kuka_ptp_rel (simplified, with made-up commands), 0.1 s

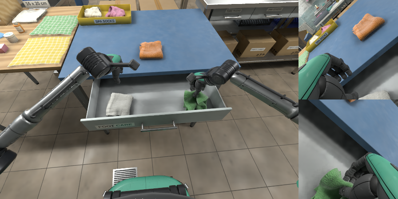R joints 36 55 -44 104 40 -62 37, 517 -260 758, -11 0 -99, 99 6 -11, 5, tips 16 30 126, 20 51 122, 5 50 119, -12 54 121, -28 49 110. L joints 44 31 -47 110 16 -77 47, 553 79 855, 15 -2 -99, -98 9 -15, 37, tips 15 -21 124, 21 -72 125, 4 -73 125, -12 -73 122, -28 -75 109. Torso joints 227. Base. Head -5 47. Camera 136 -13 1267, 57 -5 -82, -8 -100 1

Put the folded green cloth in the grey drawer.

R: PTP_REL {A1 0.82, A2 -1.28, A3 -0.43, A4 -2.07, A5 0.44, A6 -0.35, A7 -1.07}
R: GRIP(0.0)
L: GRIP(36.9)
